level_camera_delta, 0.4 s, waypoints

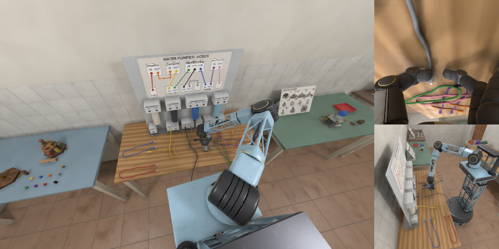R 198 1081 628, 29 96 3, 11 -6 99, 20, tips 0 -20 152, 30 125 157, 0 22 160, -30 125 157. Base. Head -16 50. Camera 1889, 0 77 64, 100 0 0

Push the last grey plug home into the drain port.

R503507500501500500496t500498506i500499500m500495500r500499500 B500500500
